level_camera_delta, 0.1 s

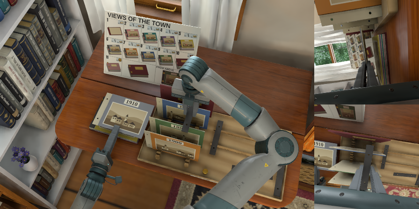R 74 1091 587, 1 100 0, 95 -1 -31, 23. L -222 1239 592, 31 0 95, 0 100 1, 4. Base. Camera 1305, -4 87 49, 100 4 0

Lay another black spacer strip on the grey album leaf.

R429500511500501501477 L500500500501500500496 B500500500
